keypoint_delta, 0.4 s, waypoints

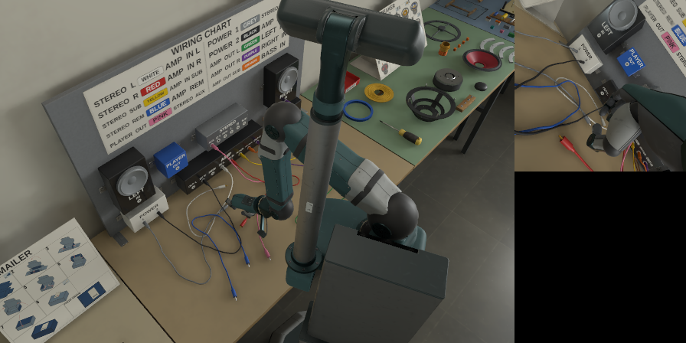R -69 1246 858, -17 93 32, -85 -30 43, 10, tips 17 29 107, 18 65 108, 6 43 74. Base. Camera 1326, 0 77 64, 100 0 0

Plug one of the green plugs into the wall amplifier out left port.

R442501464506477554507485531t501500500m500500500 B500500500
